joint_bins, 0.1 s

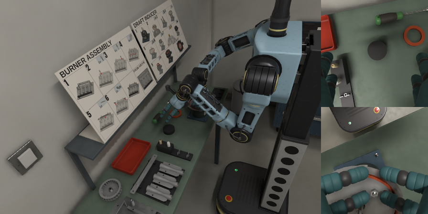R joints 61 18 -88 103 66 -88 17, 347 13 86, -7 3 -100, 38 92 0, 12, tips 19 -14 109, 19 13 109, -19 15 109, -19 -14 109. L joints 1 -6 -3 134 0 -106 78, 447 186 185, 48 -12 -87, -25 -97 0, 112, tips 19 66 131, 19 -66 131, -19 -66 131, -19 66 132. Torso joints 782. Base. Camera 49 920 876, 42 -66 -62, -89 -44 -13

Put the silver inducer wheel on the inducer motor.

131 129 132 132 132 123 131 28 128 128 128 128 128 128 128 128 128 128 128 128 128 128 128 128 128 128 128 255 128 128 128 128 128 128 128 128 128 128 128 128 128 128 128 128
